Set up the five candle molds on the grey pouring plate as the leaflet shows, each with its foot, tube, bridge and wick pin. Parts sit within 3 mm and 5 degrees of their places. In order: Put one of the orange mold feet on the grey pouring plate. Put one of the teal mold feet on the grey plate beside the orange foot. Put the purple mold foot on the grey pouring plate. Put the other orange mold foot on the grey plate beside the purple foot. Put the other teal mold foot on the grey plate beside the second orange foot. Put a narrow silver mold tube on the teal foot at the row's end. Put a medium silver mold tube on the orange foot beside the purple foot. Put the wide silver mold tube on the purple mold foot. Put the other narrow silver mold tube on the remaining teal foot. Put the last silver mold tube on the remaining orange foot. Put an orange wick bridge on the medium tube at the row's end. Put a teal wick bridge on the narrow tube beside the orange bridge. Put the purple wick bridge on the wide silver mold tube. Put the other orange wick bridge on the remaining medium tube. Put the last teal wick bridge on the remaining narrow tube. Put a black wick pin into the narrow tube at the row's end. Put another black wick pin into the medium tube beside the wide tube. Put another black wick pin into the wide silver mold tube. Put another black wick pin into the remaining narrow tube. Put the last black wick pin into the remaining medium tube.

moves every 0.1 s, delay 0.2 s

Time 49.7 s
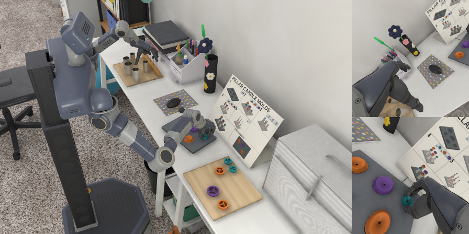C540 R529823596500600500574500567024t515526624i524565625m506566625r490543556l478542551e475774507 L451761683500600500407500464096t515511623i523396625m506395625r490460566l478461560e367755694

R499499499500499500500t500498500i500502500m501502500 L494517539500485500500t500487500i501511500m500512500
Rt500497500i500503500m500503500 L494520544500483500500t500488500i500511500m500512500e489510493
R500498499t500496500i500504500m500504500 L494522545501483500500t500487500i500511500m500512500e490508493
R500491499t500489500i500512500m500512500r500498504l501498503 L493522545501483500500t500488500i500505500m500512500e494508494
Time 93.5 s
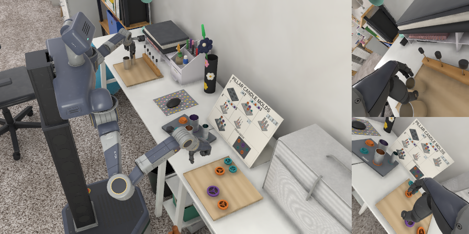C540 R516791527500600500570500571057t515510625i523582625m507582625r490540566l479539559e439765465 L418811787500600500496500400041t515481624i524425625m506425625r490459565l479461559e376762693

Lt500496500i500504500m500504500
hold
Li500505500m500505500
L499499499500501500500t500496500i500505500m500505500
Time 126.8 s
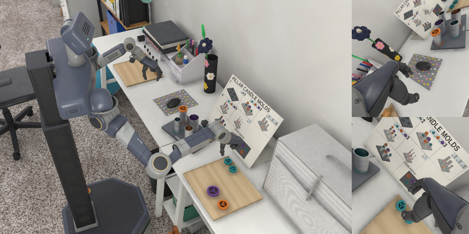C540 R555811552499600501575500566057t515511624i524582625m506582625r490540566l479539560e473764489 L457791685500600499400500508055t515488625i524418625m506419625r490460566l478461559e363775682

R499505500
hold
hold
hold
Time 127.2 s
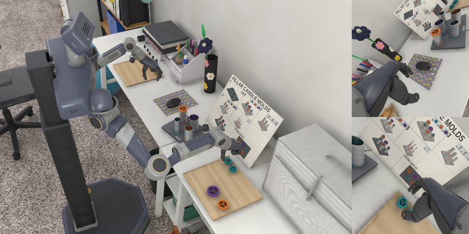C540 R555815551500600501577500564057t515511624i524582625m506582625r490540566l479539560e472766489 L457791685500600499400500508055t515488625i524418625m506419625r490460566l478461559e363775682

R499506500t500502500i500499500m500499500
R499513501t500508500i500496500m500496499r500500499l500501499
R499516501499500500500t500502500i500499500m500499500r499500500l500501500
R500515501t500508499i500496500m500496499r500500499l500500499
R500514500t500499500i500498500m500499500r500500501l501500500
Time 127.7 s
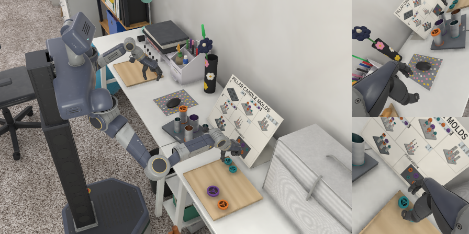C540 R555818552499600501577500564053t515513624i524581625m506581625r490540566l479539560e472767490 L457791685500600499400500508055t515488625i524418625m506419625r490460566l478461559e363775682

R499511500t500504500i500497500m500498500r501500500
R499505500t500498500i500499500r500500501l500500501
R499501499i500501500
Ri500501500
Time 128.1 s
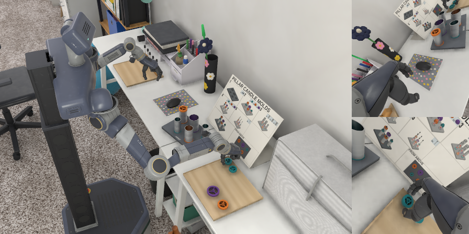C540 R555824552500600500577500564045t515518624i524578625m506578625r490540566l479539559e471770492 L457791685500600499400500508055t515488625i524418625m506419625r490460566l478461559e363775682

hold
Rt500504500i500496500m500496500
Ri500495500
Rt500504500i500495500m500496500
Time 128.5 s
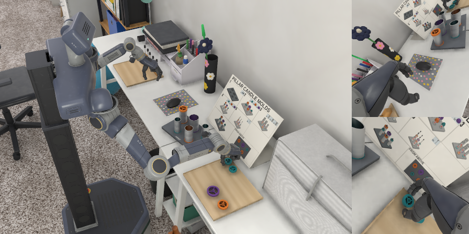C540 R555825552500600500577500564047t515516624i524578625m506578625r490540566l478539560e471770492 L457791685500600499400500508055t515488625i524418625m506419625r490460566l478461559e363775682

R499499500500499500500t500504500i500495500m500496500
Ri500495500m500496500
Rt500503500i500495500m500496500
Rt500499500i500500499m500496500
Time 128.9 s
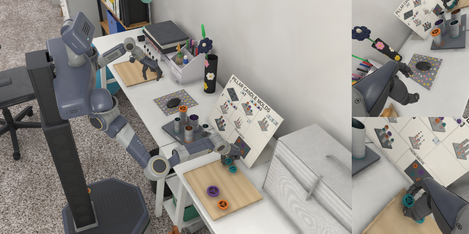C540 R555825552500600500576501565035t515521624i524571625m506572625r490540566l478539560e471770492 L457791685500600499400500508055t515488625i524418625m506419625r490460566l478461559e363775682

R499499499500499500500i500499500m501500500
Rt501507499i500497499m500498499r500500499l501500499
Rt501515497i499493499m500496498r500500497l501500497
R500498500500499499500t501513498
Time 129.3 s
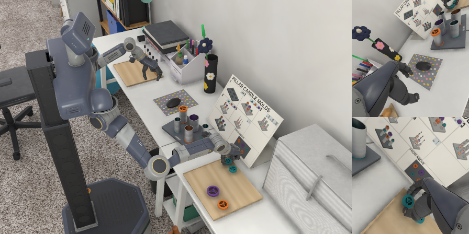C540 R555825552499600500575501566036t515520624i524570625m506570625r490540566l478539560e471770492 L457791685500600499400500508055t515488625i524418625m506419625r490460566l478461559e363775682

R499490500t501512498i499493499m500495499r500500497l501500497e503494497
R497481502500499499500r500500497l501500497
R486477512499498498500t501512498r500500497
R473477524498497498500r500500497l500500498
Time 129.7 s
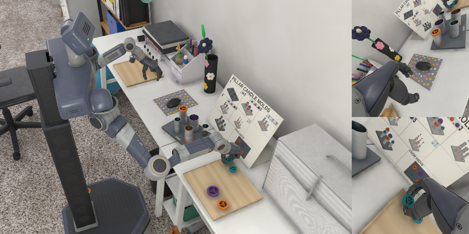C540 R555820552501600499574500567032t515522624i524569625m506570625r490540562l479539556e472768490 L457791685500600499400500508055t515488625i524418625m506419625r490460566l478461559e363775682

R466479531497497498500t501513497i499492498m500494498r500500497l500500498
R464480533497496497500t501515497i499491498m500493498l500500498e501497499
R463481534497496497500t501517496r500501498l500501498e504496502
R463481534498497497500r500501498e506497506
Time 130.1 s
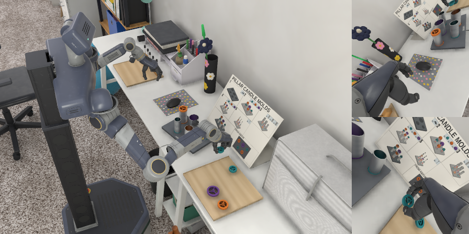C540 R542811565505600496571499570032t515522624i524569625m506569625r490540559l479539553e471767488 L457791685500600499400500508055t515488625i524418625m506419625r490460566l478461559e363775682

R464481534498497498500i499491498l500501499
R464482534498496498500r499501499l500501499
R463482534498496497500
R463481533497496497500e516493521
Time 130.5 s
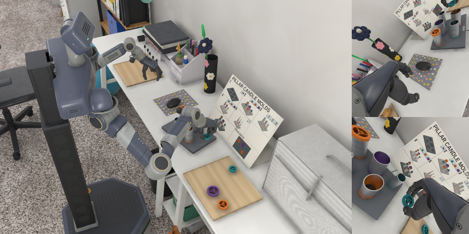C540 R528804578509599493568499573032t515523624i524569625m506569625r490540557l479540552e473766491 L457791685500600499400500508055t515488625i524418625m506419625r490460566l478461559e363775682

R464481533497497498500r500502499l500501499e519490525
R463482534498497498500e519490530
R463481534498496497500
R464482533497496497500
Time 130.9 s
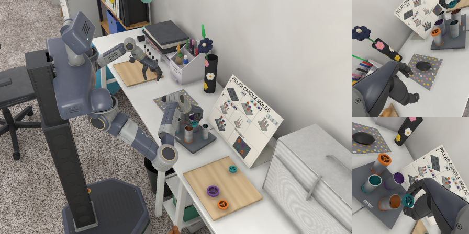C540 R510795595514598489563499577032t515523624i524569625m506569625r490542556l478542551e482763503 L457791685500600499400500508055t515488625i524418625m506419625r490460566l478461559e363775682

R466491531497496497500t502513497i499492498m500494498
R471501526498496497500t502511498i499493498m500495498e507496533
R481510515498497498500e502500518
R492515505e498505507
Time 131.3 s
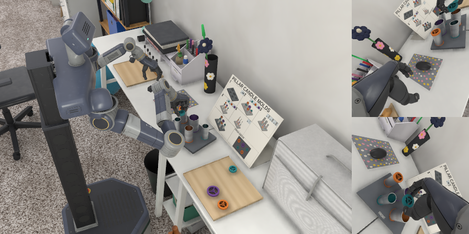C540 R495791609520597486558499581032t515522624i524569625m506569625r490543556l478542550e487760519 L457791685500600499400500508055t515488625i524418625m506419625r490460566l478461559e363775682

R498511500500499500500e498504500
hold
hold
hold
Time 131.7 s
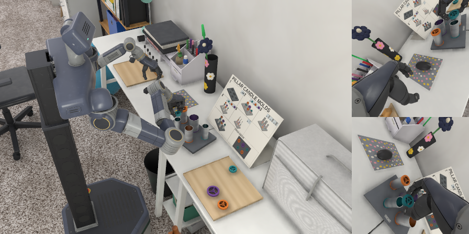C540 R494795610521597485557500582032t516522624i524569625m506569625r490543556l478542550e487761521 L457791685500600499400500508055t515488625i524418625m506419625r490460566l478461559e363775682

R500507499
R500515499
R499514498
R499510499
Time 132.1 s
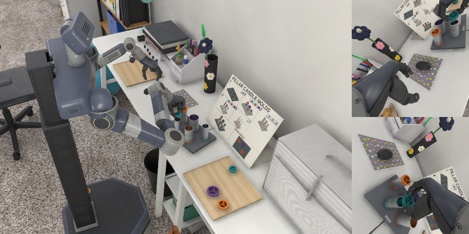C540 R494798610521597485557500582032t516522624i524569625m506569625r490543556l478542550e486763520 L457791685500600499400500508055t515488625i524418625m506419625r490460566l478461559e363775682

R499507499
R499504499
R498502500
R496501501501500500500
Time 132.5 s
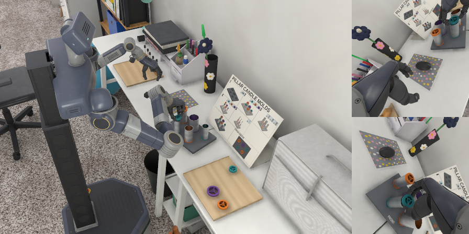C540 R494802610521597485557500582032t516522624i524569625m506569625r490543556l478542550e485764520 L457791685500600499400500508055t515488625i524418625m506419625r490460566l478461559e363775682

R498501500504500505500
R502502498508500511500
R505502495509500513500
R504501495509500512500
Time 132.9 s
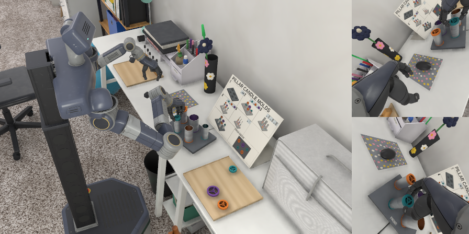C540 R493803611513599491557500582032t516522624i524569625m506569625r490543556l478542550e483767517 L457791685500600499400500508055t515488625i524418625m506419625r490460566l478461559e363775682

R502501497506500508500e495504488
R501501498503500503500
hold
hold
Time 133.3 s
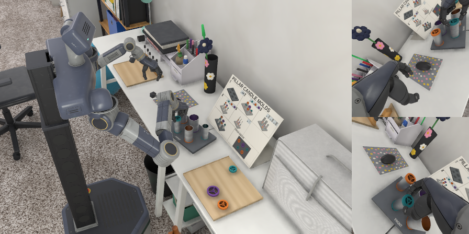C540 R494804610501600501557499582032t516522624i524569625m506569625r490543556l478542550e480769511 L457791685500600499400500508055t515488625i524418625m506419625r490460566l478461559e363775682

Rt500509498i499495499m500497499
R500500499t500503500i500498500m500499500
R500500499500501500500t500499500i500501500m500501500
Rt500498500i500502500m500502500
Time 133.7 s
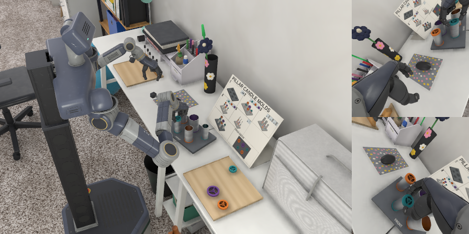C540 R494804610501600501557499582033t515522624i524569625m506569625r490543556l478542550e480769511 L457791685500600499400500508055t515488625i524418625m506419625r490460566l478461559e363775682

Rt500497500i500503500m500503500
R499498499500501500500t500496500i500504500m500504500
R499490499t500489500i500512500m500512500r500500503l500498504
R500481497500501500500t500488500i500514500m500514500r500499504l500499503
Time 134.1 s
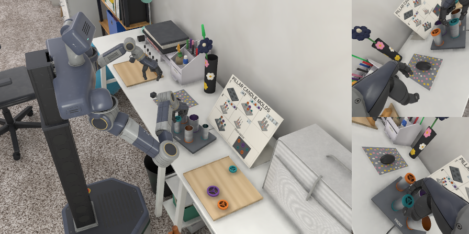C540 R494804610500600500558499581040t515518624i524573625m507573625r490543556l478542550e480769511 L457791685500600499400500508055t515488625i524418625m506419625r490460566l478461559e363775682

R505482485500503500500m500511500r500498507l501498505
R511487470500506500500r500499504l501499502e495496477
R515496458500507500500i499502500r500501503l500500502e488500466
R516503452500506500500m500501500r500500502l500500502e480504461
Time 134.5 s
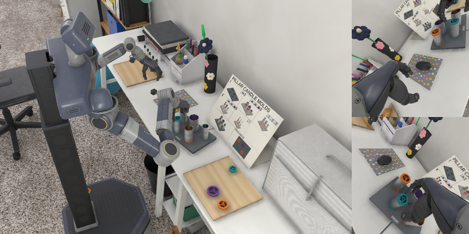C540 R497797604500600500563499578065t515507624i524586625m507586625r490541562l479540555e480767506 L457791685500600499400500508055t515488625i524418625m506419625r490460566l478461559e363775682

R517505451500506500500r500500502e476505462
R518506451500506500500e473504464
R518506452499507500500r500499501l500500502e473503467
R517506452499507501500r500499501e473501471
